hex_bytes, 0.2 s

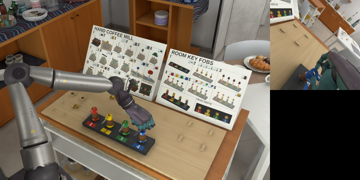R 20 841 813, 0 100 0, 91 0 -42, 12, tips 18 28 107, 18 65 108, 6 45 63, -10 43 56, -22 42 51. Base. Camera 1783, -1 61 79, 100 1 0

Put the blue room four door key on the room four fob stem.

7F380E85D7FC7FD6CBFFF800800800800800800800800800800800800800800800800800800
